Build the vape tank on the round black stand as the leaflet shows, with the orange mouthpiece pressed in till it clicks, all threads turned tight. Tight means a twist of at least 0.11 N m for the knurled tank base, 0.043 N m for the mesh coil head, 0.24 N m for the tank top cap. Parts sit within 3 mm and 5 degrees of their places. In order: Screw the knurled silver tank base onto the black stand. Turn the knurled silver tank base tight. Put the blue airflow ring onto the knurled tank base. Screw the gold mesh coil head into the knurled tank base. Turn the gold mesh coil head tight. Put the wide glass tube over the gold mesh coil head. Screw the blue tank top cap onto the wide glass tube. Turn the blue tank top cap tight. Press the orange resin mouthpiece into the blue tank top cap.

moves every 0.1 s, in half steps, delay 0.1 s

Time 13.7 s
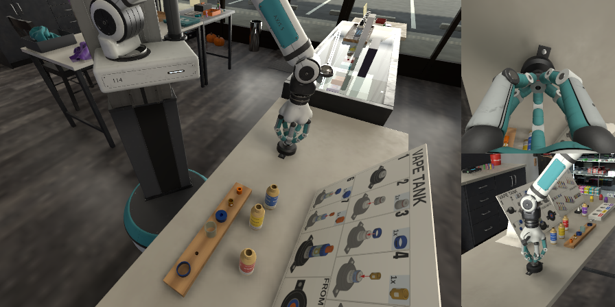C543 R554621402500600500524500403019t500483646i517494646m510514646r490514646l483494646e484487421

R498500502500608500500
R498500502500608500500
R498500502500606498500
R498500502500606498500
R498500502500606500500
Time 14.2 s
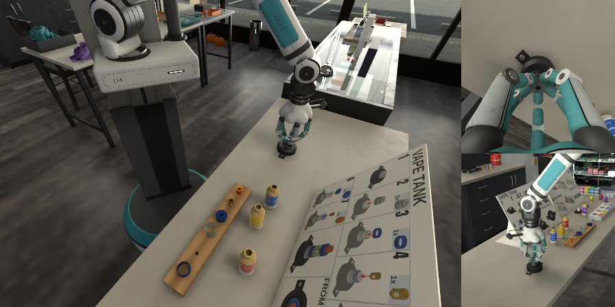C543 R554622402500600500432500427019t500483646i517494646m511515646r490514646l483494646e484487421

R498500502500600500500
R498500502500584500500
R496500503500562500500
R498500502500532500500
R498500502500510500500
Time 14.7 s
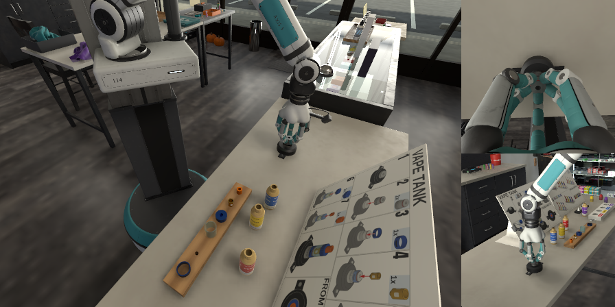C543 R554622402500600500400500500019t500483646i517494646m511514646r490514646l483494646e484487421

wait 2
Rt500508496i487503493m490491493r507490494l512505493
Rt500502499i497501499m498498499r502497499l503501499
R498500502500498500500t500499500i501500500m500501500r500501500l499500500
hold
R496500501500496500500t500499500m500500499r500500499
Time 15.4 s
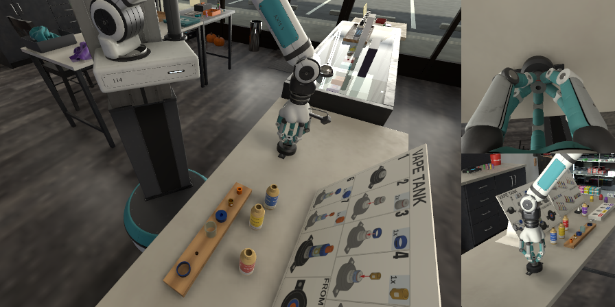C543 R554621402500600500400500503022t500481646i518495646m512516647r489515647l482494646e484487421

R496500501500490500500t500499500i500499500m500500499r499500500l499499500
R496498501500466500500t500496500i503498500m502503500r498503500l496499500
R498498500500438500500t500494500i505497500m503504500r496505500l494498500
R498498502500416498500i506497500l495499500
R498498502500402500500i503499500l498499500
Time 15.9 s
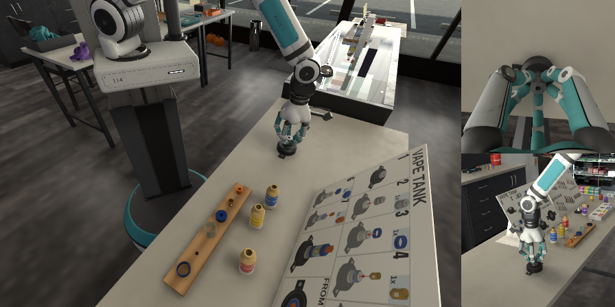C543 R554622402500600500405500470030t500476646i522493646m514519646r487518646l478493646e484487421

R496496501500396500500r499501500
R496496501500396500500
R498496500500396500500
R498498502500396500500
R498498500500396500500
